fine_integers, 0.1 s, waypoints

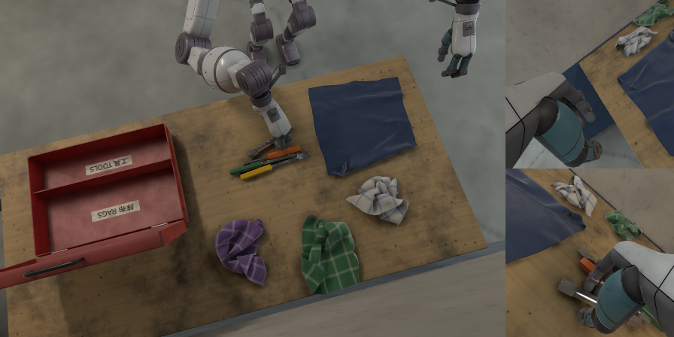R 824 -264 823, -1 -1 -100, 98 20 -1, 31, tips 21 33 153, 30 84 155, 5 84 155. L 804 309 934, 8 -1 -100, -99 14 -8, 36, tips 21 -30 153, 30 -86 155, 6 -86 154. Base. Camera 1279 -449 2020, -29 5 -96, 30 95 -4
82365,-26438,82314,-19788,-24335,234,3072,2096,3272,15328,2986,8366,15490,547,8400,15467,80400,30895,93393,-20273,23289,-945,3634,2129,-2957,15327,2973,-8619,15463,599,-8645,15402,0,0,0

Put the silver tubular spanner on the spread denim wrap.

82218,-26497,81912,-19886,-24351,223,3104,2121,3261,15277,2985,8437,15423,551,8340,15456,80409,30908,93390,-20272,23286,-940,3639,2137,-2925,15312,2979,-8661,15434,586,-8717,15423,-60,-1,0
